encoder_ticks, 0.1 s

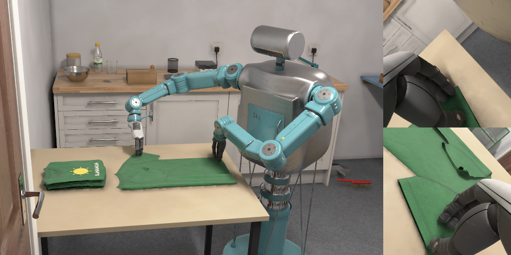R joints 54 69 -58 72 116 -60 -74, 485 -443 19, 0 0 -100, 50 87 0, 27, tips 15 26 125, 21 68 126, 4 68 126. L joints 58 -7 -87 96 64 -67 -23, 219 -183 17, 0 1 -100, 50 87 1, 27, tips 15 -26 124, 21 -68 125, 4 -68 125. Torso joints 272. Base. Camera 1592 1107 856, -64 -69 -35, -75 67 5
2663,2836,1387,2872,3367,1360,1207,27,15,26,125,21,68,126,4,68,126,2707,1968,1062,3143,2771,1281,1783,27,15,-26,124,21,-68,125,4,-68,125,272,0,0,2048

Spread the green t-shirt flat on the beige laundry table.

2659,2830,1387,2863,3367,1362,1200,27,15,26,125,21,67,126,4,68,126,2703,1968,1059,3137,2770,1285,1778,26,15,-26,124,21,-67,125,4,-68,125,272,0,0,2048
